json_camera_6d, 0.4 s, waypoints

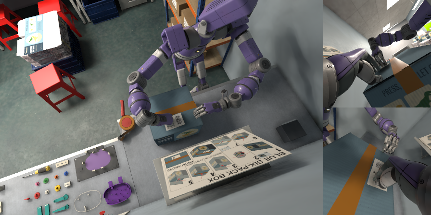R 28 82 1070, 8 32 95, 98 -18 -2, 0, tips 14 44 123, 21 50 125, 4 50 124, -13 51 122. L 207 34 1062, -63 46 62, 71 4 70, 16, tips 16 -31 124, 21 -63 125, 4 -62 125, -13 -63 122. Base. Camera 2097, -8 -34 -94
{"right": {"position": [0.028, 0.082, 1.070], "rotation": [-0.162, -0.932, 0.325, 0.984, -0.178, -0.019], "gripper": 0.000, "thumb": [0.014, 0.044, 0.123], "index": [0.021, 0.050, 0.125], "middle": [0.004, 0.050, 0.124], "ring": [-0.013, 0.051, 0.122]}, "left": {"position": [0.207, 0.034, 1.062], "rotation": [-0.299, -0.888, 0.349, 0.713, 0.035, 0.701], "gripper": 0.016, "thumb": [0.016, -0.031, 0.124], "index": [0.021, -0.063, 0.125], "middle": [0.004, -0.062, 0.125], "ring": [-0.013, -0.063, 0.122]}, "base": [0.000, 0.000, 0.000]}

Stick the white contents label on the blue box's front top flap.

{"right": {"position": [0.028, 0.086, 1.074], "rotation": [-0.160, -0.930, 0.331, 0.985, -0.174, -0.014], "gripper": 0.001, "thumb": [0.017, 0.055, 0.119], "index": [0.020, 0.042, 0.122], "middle": [0.004, 0.047, 0.124], "ring": [-0.013, 0.052, 0.122]}, "left": {"position": [0.206, 0.035, 1.064], "rotation": [-0.299, -0.889, 0.347, 0.713, 0.034, 0.700], "gripper": 0.017, "thumb": [0.015, -0.031, 0.124], "index": [0.021, -0.061, 0.125], "middle": [0.004, -0.062, 0.125], "ring": [-0.013, -0.063, 0.122]}, "base": [0.000, 0.000, 0.000]}
